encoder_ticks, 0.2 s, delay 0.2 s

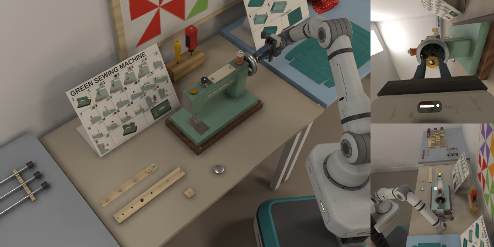R joints 84 57 79 68 111 -49, 304 -508 977, 81 58 0, 0 1 -100, 32. Torso joints 458. Base. Camera 722 653 2079, -6 -61 -79, -100 10 0
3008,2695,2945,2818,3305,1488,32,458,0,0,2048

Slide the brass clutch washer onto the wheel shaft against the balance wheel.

3006,2695,2945,2820,3303,1489,0,458,0,0,2048
